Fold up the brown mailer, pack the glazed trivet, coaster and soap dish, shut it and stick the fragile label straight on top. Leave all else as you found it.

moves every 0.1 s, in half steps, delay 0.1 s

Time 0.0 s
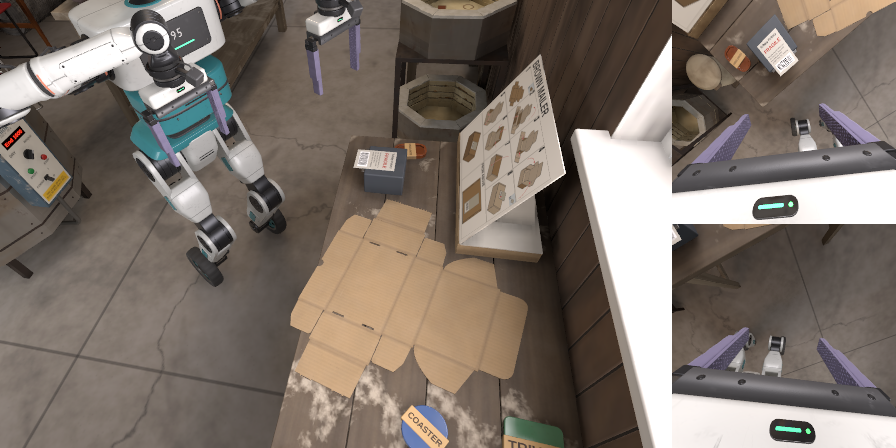C552 R409651427500600500433500426128e340595400 L488649484500600500433500426128e482600556

hold
R501500502
R502504509504502499500
R504508517509504498500
R506512529516506497500
R511516541521508498500
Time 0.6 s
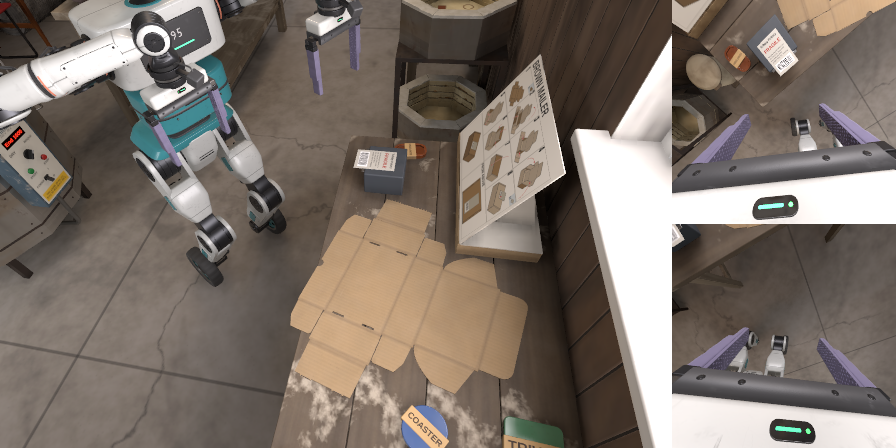C552 R410652429501600503432503427128e340596400 L488649484500600500433500426128e482600556

R514518554529512497500
R516516565534516497500
R516512575540518498500
R518506584547522500500
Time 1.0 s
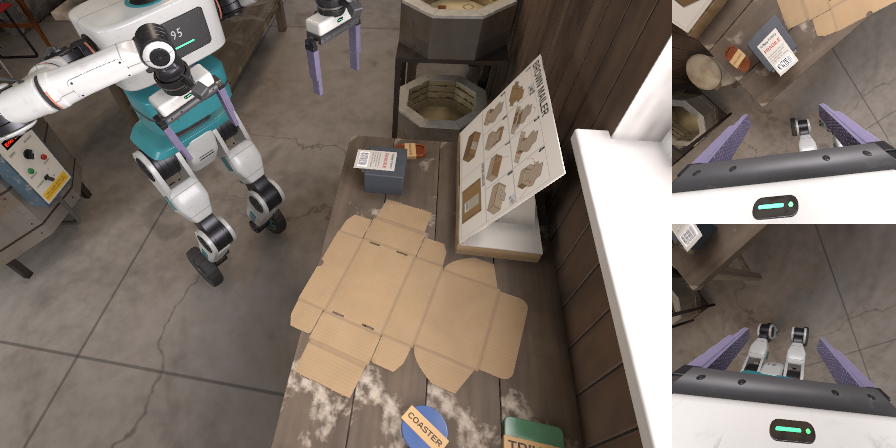C552 R412655440504597523426518436128e340601398 L488649484500600500433500426128e482600556

R522498588554528502500
R526486593559534505500
R531474589565538508500
R536460583570542514500
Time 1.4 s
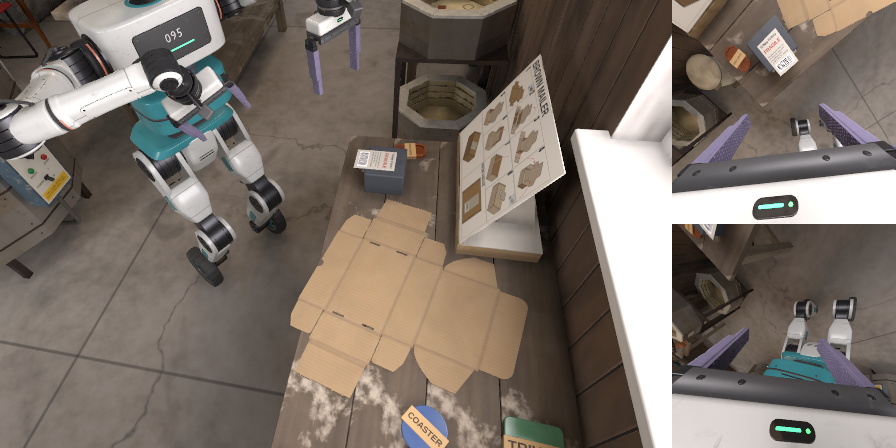C552 R417655459511581557415537464128e340611396 L488649484500600500433500426128e482600556

R544448570575546521500
R552440553577550526500
R560436531578554531500
R566440510581554537500
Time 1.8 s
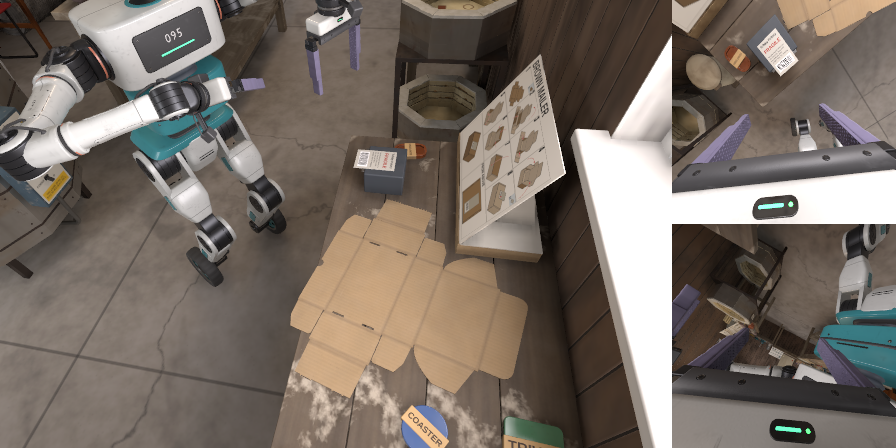C552 R427644475527544585405529515128e337623394 L488649484500600500433500426128e482600556

R572446489580552542500
R576458470580552545500e484562506
R578474453580552548500e481566508
R572490439581550549500e485564513
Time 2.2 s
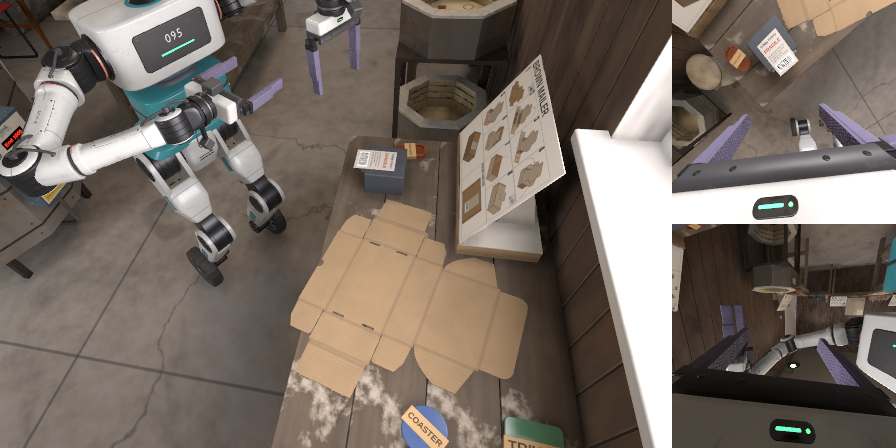C552 R440633474551509585416485552128e333635395 L488649484500600500433500426128e482600556

R568504429584548550500e486560514
R562518424585546548500e487558516
R554532421583546545500
R542544420581544544500
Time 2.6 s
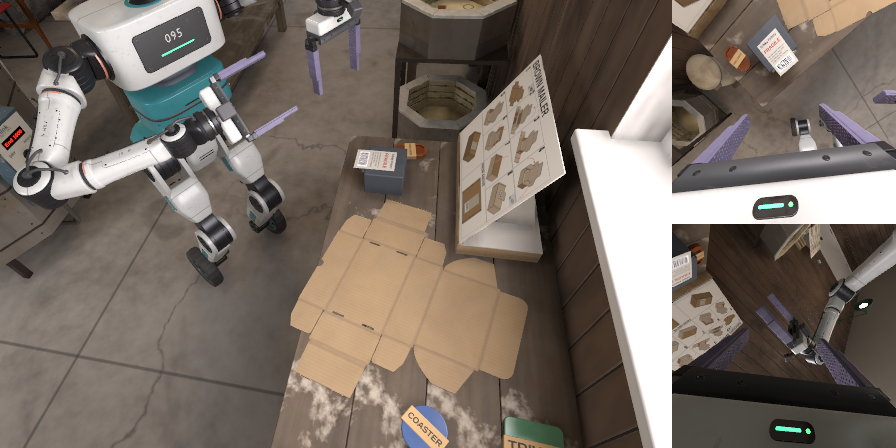C552 R457633458583488554459420543128e330648397 L488649484500600500433500426128e482600556

R532556420580544542500e494544518
R523564425578544539500e500534516
R514570433573544540500
R506578445567540543500
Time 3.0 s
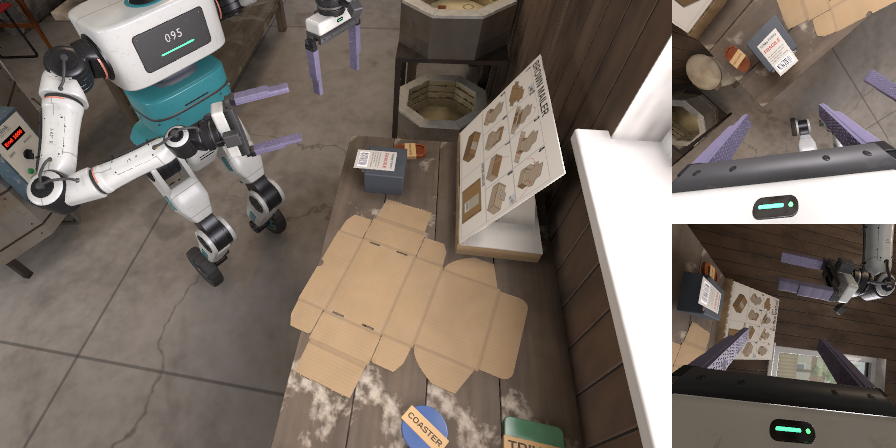C552 R464644441598495518496400493128e329657401 L488649484500600500433500426128e482600556

R499582462557536546500
R490580479545530551500e535472489
R482570497533520551500e541452484
R474558503521512550500e537442482
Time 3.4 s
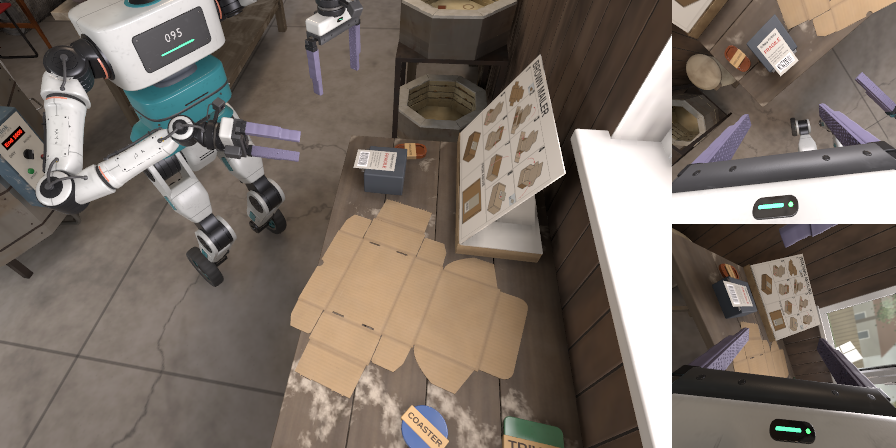C552 R464662433596527495521417449128e334656401 L488649484500600500433500426128e482600556

R464548507514508548500e530438483
R457538508510504546500e527434485
R451530510509502545500e520434486
R442524509506502545500e518438490
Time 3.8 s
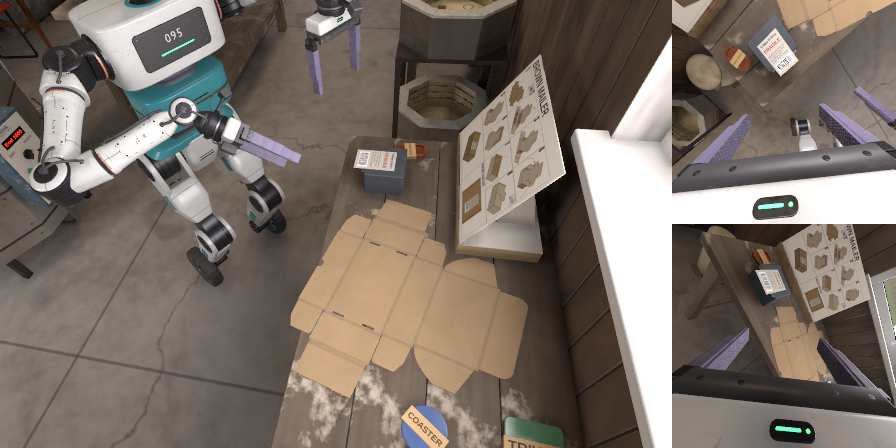C552 R457673434580559495543436437128e340643397 L488649484500600500433500426128e482600556

R437518509505502543500e515438493
R432514510504502541500e510438494
R430508510502500540500e512438498
R428502508504500539500e507444499 Le500500500
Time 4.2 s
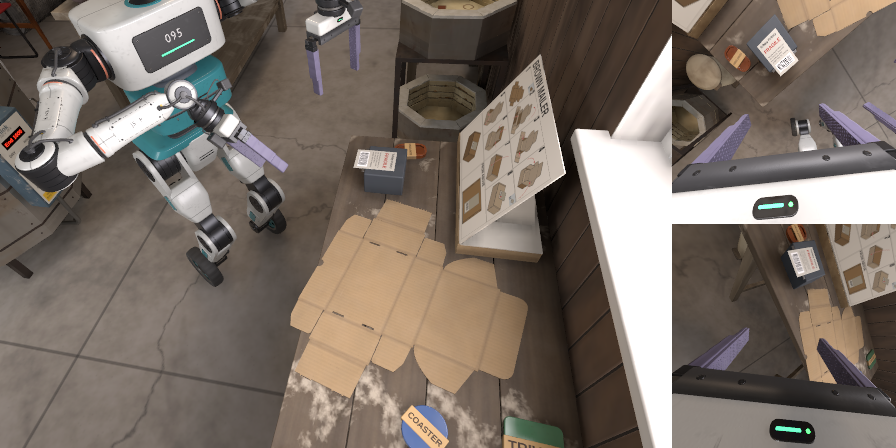C552 R443677436558582496560455434128e343630396 L488649484500600500433500426128e482600556

R428498508503502537500e507448502
R428492508503502534500e503448503
R431490508503500531500e501456504
R437486506502500530500e501460504
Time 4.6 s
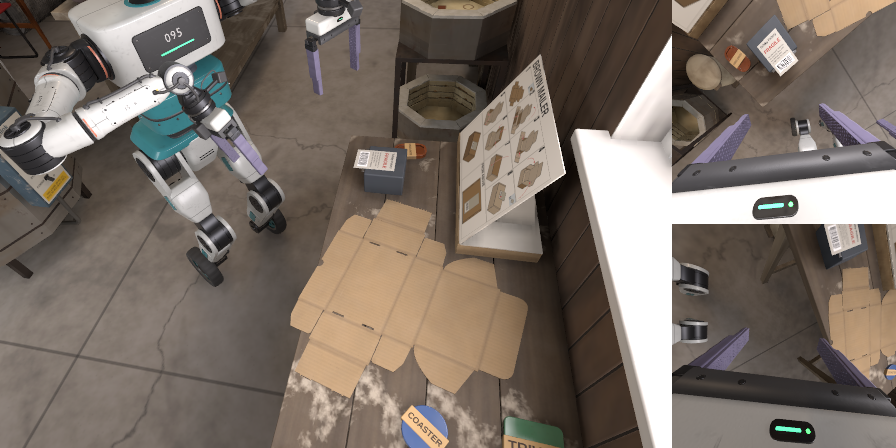C552 R428676438533594497569474433128e344618396 L488649484500600500433500426128e482600556

R443484506502500527500e502462506
R447484508502500524500e500466506
R451484507502500521500e500470506
R458484506501500517500e500474506
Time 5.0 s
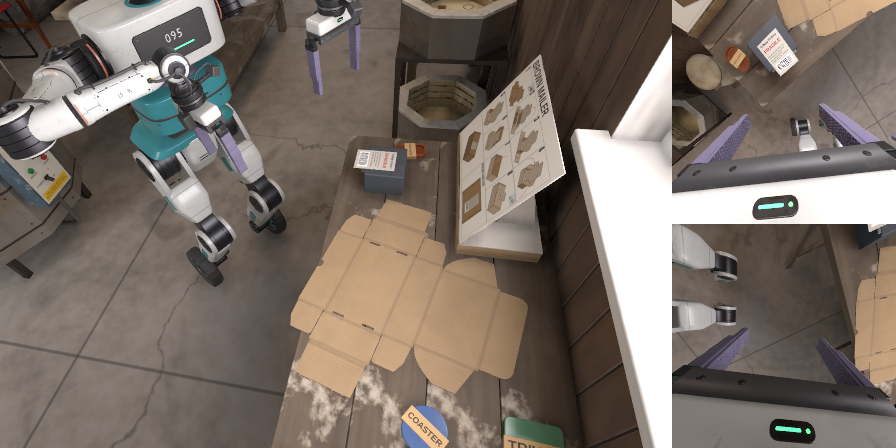C552 R415673440514599499573489432128e344610397 L488649484500600500433500426128e482600556

R467486504502500514500e498480504
R473490505500500513500e500486503
R481492503499500508500e500488503
R488494502500500506500e501494502
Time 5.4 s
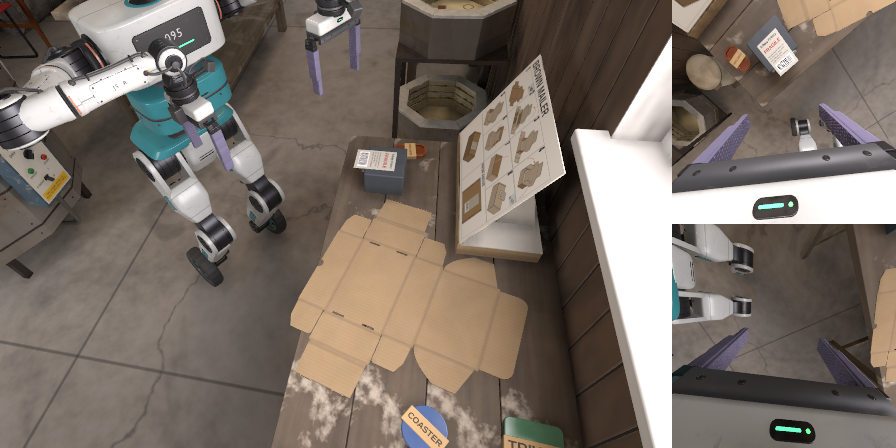C552 R407670441503600500573498432128e343605398 L488649484500600500433500426128e482600556

R494496500e501496502
R497500500
hold
hold
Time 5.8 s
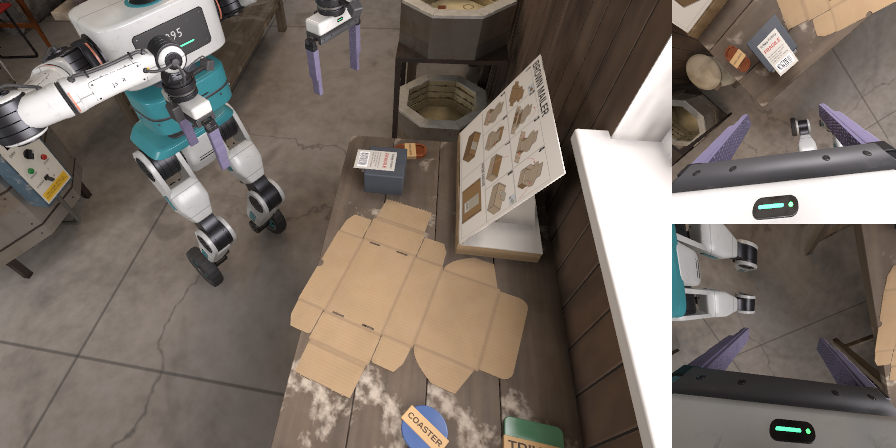C552 R405669441500600500574500432128e343604398 L488649484500600500433500426128e482600556

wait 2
L496502498498498501500
L489504493498496504500
L481506487496492508500
L475508482493490511500
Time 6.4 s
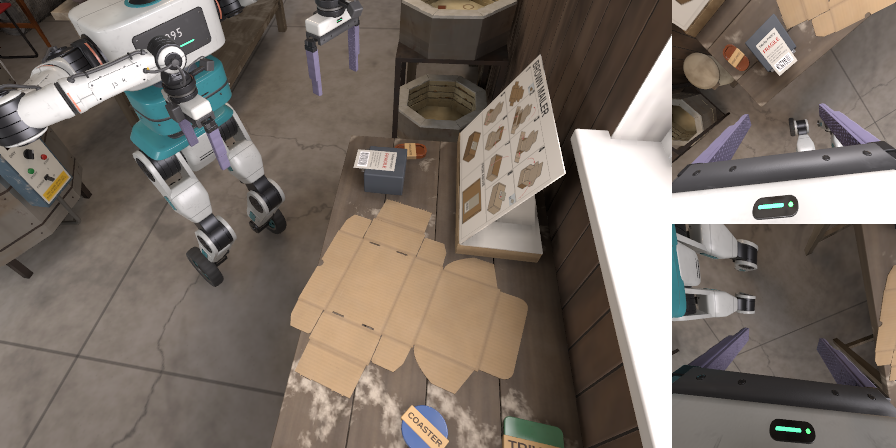C552 R405669441500600500573500432128e343604398 L487649483499600499434498425128e482600556

L466510479493486514500e500502500
L460510474493482519500e500502497
L450508469491478523500e502504499
L442508465491476526500e503508497
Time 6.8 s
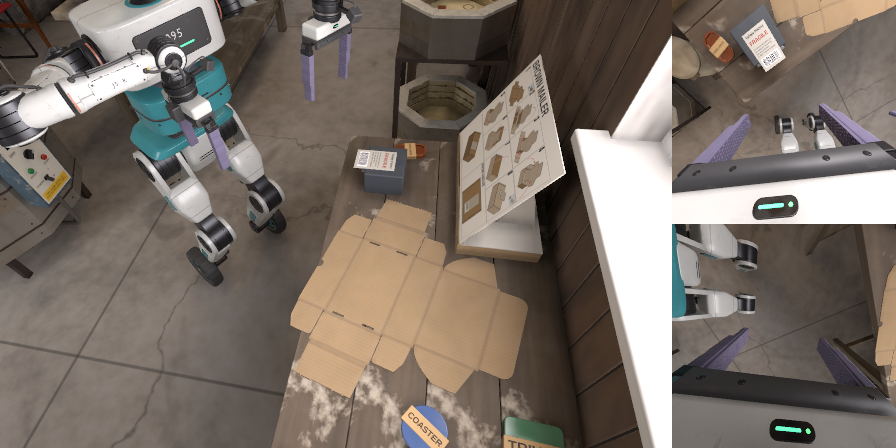C552 R405669441500600500573500432128e343604398 L480651478488599494443488419128e482601556

L437506462493472529500e502508496
L430502460494466536500e503512495
L424496457496462542500e503512497
L420488455499460545500e503510497
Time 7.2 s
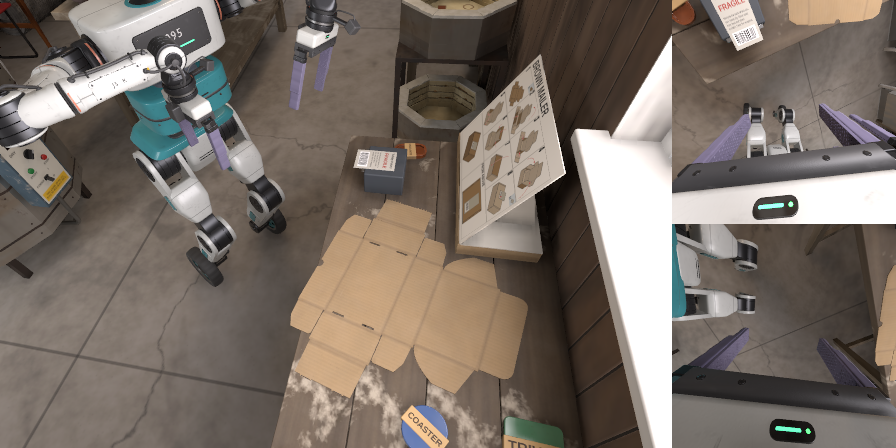C552 R405669441500600500573500432128e343604398 L466652470469594484467473410128e482603555

L419480453503456550500e503512497
L419472451508452556500e503514497
L421466449513450562500e503516497
L426458447519448565500e504520499
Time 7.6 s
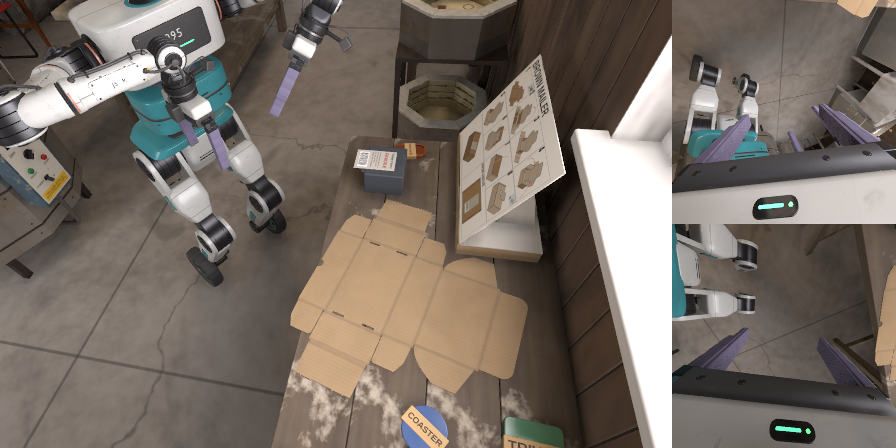C552 R405669441500600500573500432128e343604398 L448648460444578471510471405128e483605554

L435448445525446570500e503516497
L445442441532444578500e503516497
L457440440538444583500e503518497
L474440438544446586500e504524499
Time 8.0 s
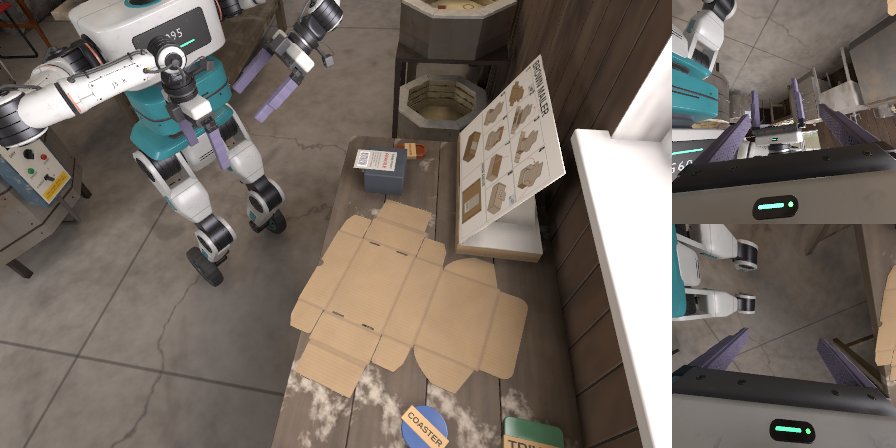C552 R405669441500600500573500432128e343604398 L434637448425549456554507416128e483608553

L491442437549448592500e504526499
L508450435553450597500e503522497
L525462434558452600500
L540476435564454603500
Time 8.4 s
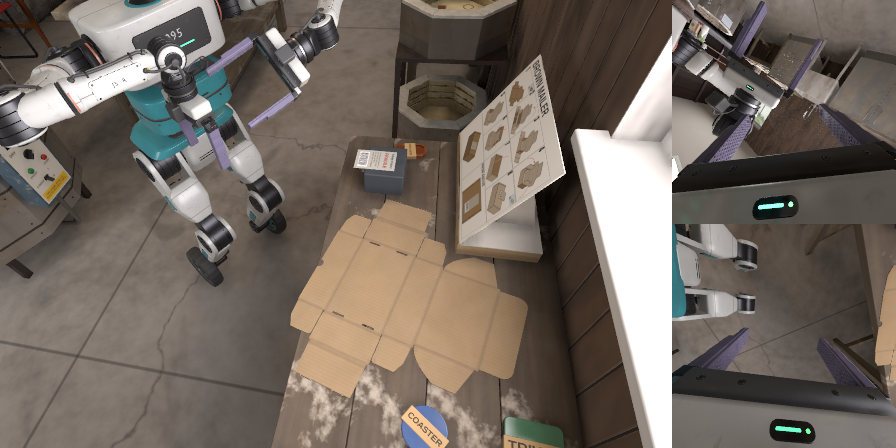C552 R405669441500600500573500432128e343604398 L430626436423520439557565449128e484612552

L552494438566456609500
L559510443566458612500
L562520450564460611500
L563532457563462612500
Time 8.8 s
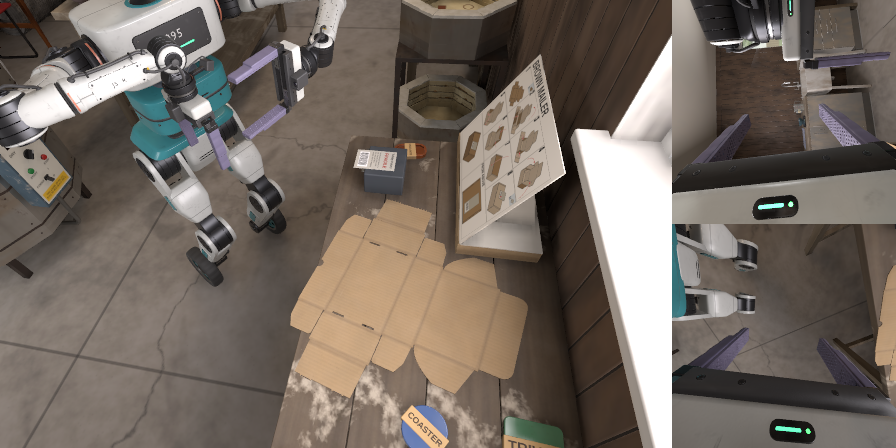C552 R405669441500600500573500432128e343604398 L442623420445498417483598509128e485617551

L558546467563464615500
L553562476560466614500
L544578487560466614500
L531594497560464612500
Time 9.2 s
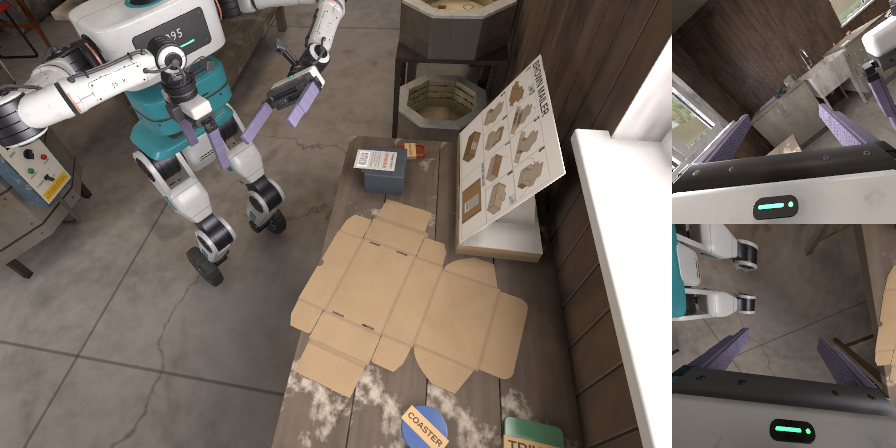C552 R405669441500600500573500432128e343604398 L454633413470504405413539530128e485620551

L518602509562464607500e501520502
L512610521564460603500e500508497
L522598526561458579500e499502493
L539572527555464543500e499494490
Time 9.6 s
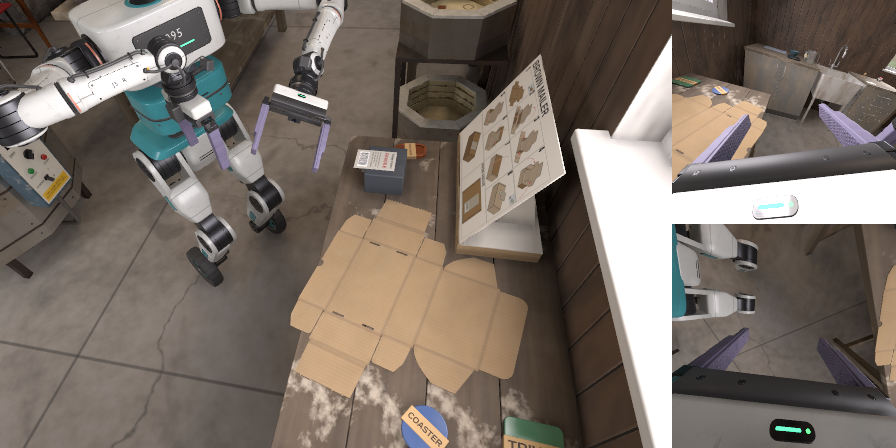C552 R405669441500600500573500432128e343604398 L459652413482526405408461506128e485625550

L549544527547474515500e500486487
L547530531544480505500e497484487
L538524539541486502500e497480484
L526518546539490503500e498482491
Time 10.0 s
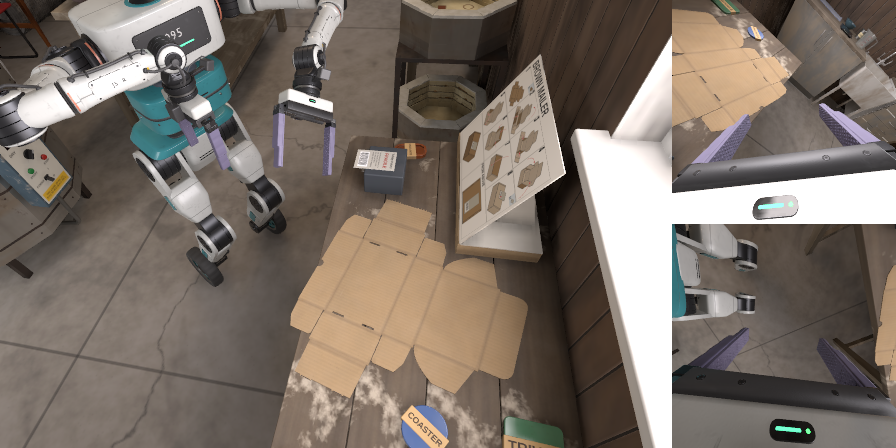C552 R405669441500600500573500432128e343604398 L468667420494561421428442461128e484623548

L516510550536492506500e498484491
L507508552536494506500e497488487
L501502551535496507500e497488487
L495498554532498507500e497484490
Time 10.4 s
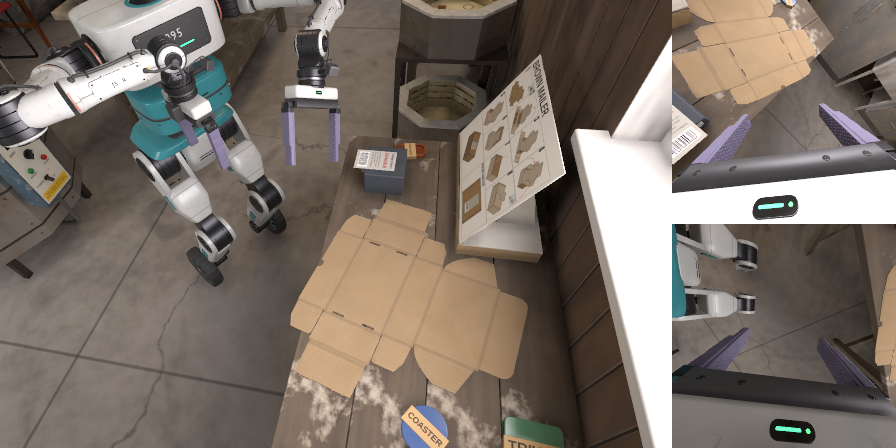C552 R405669441500600500573500432128e343604398 L472670430496578438433452444128e484620546

L491494555529500507500e498486494
L489492552528502508500e497490487
L486490546525504508500e497492487
L486488543522504508500e498492494
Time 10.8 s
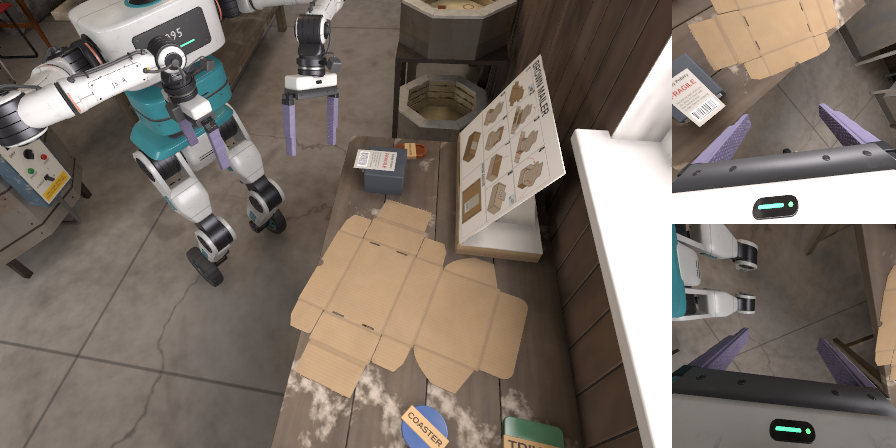C552 R405669441500600500573500432128e343604398 L471669443491591460436464432128e483617544

L488486539519504507500e498492494
L490488535518504506500e498494494
L490490529514504504500
L491490523511502504500
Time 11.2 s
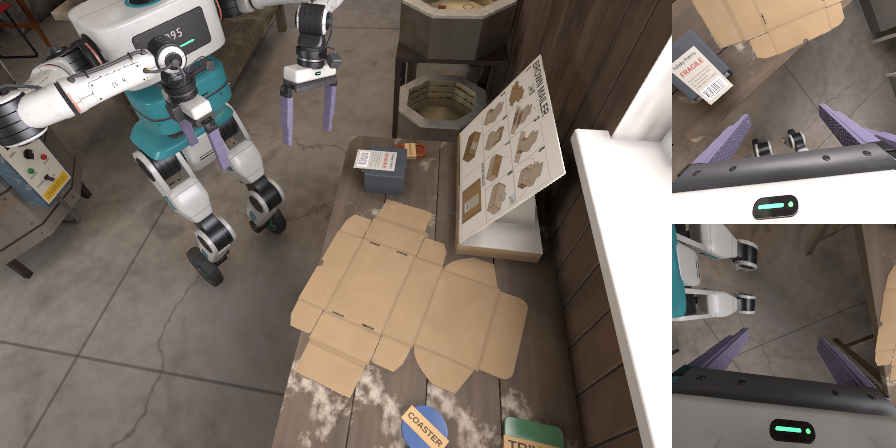C552 R405669441500600500573500432128e343604398 L468666451485595474435471430128e483615543

L494492518508502504500
L496494511505502503500
L498498507
L498500501502500499500
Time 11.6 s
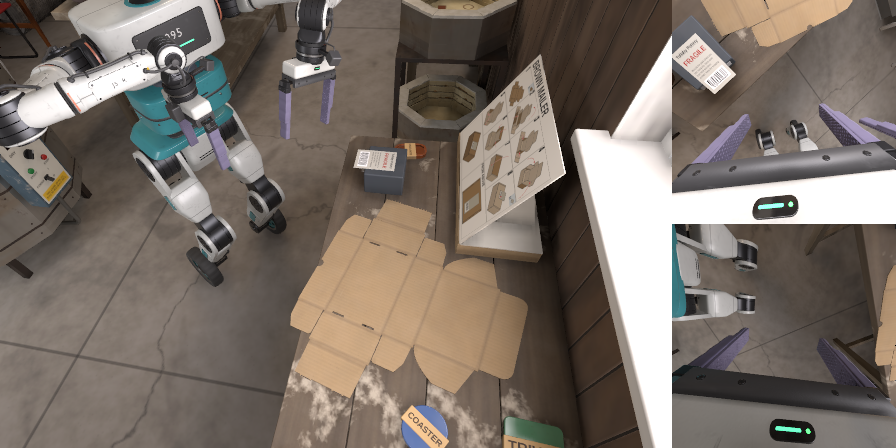C552 R405669441500600500573500432128e343604398 L467664455482596480435473429128e483614542

L500500500
hold
hold
B500500498
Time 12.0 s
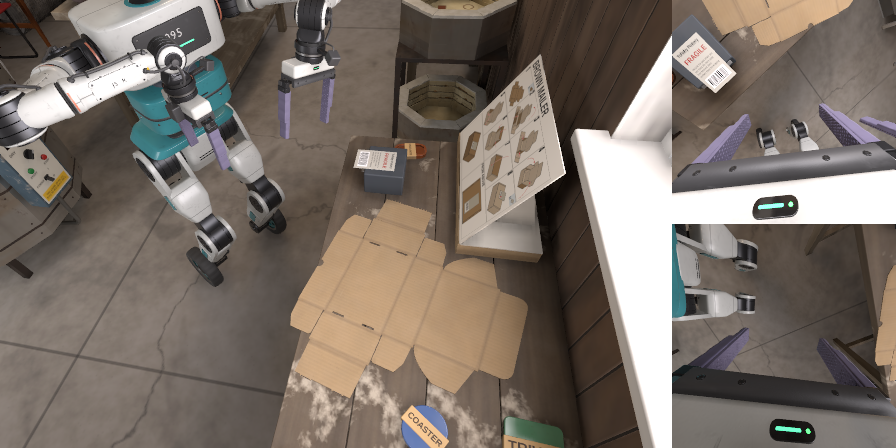C552 R405669441500600500573500432128e343604398 L466664456483597481435474429128e483614542

B503500491
B507500478
B510500464
B514499452
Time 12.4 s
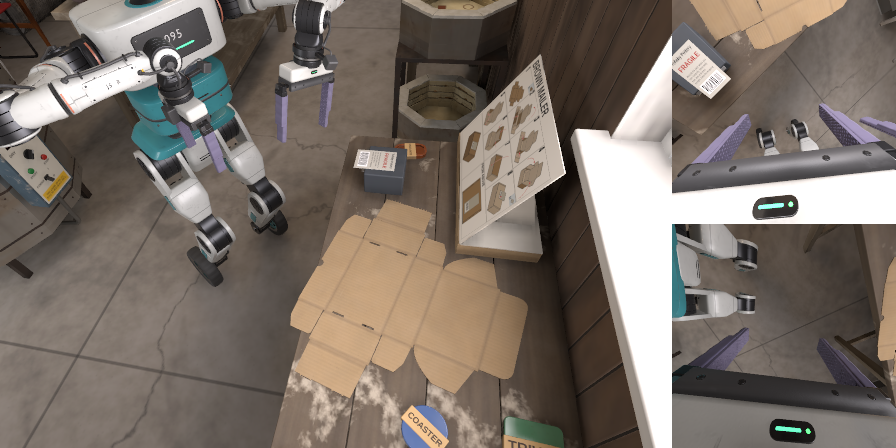C552 R403669438500600500570500429128e340604397 L465664450482597482431474432128e484614537

L497500497 B517499442
R499500498 B519499434
B520499429
B521498426
